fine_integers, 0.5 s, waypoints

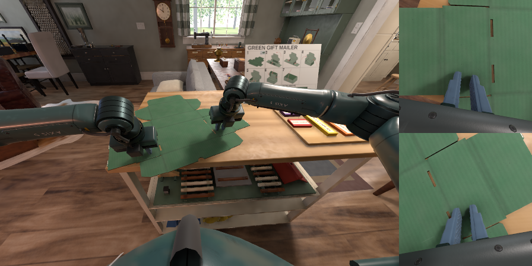R 549 -120 868, 40 5 -91, 12 -99 0, 16. L 433 158 868, 39 6 -92, 14 -99 -1, 16. Base. Camera 113 -5 1203, 77 -5 -64, -6 -100 0
54941,-12037,86804,-30441,-1817,-6450,1552,43282,15831,86781,-30374,-2056,-6231,1632,0,0,0

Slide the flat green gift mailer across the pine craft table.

49354,-14346,86206,-30629,-1827,-5662,1552,42681,15095,86090,-30585,-1986,-5550,1642,2,10,0
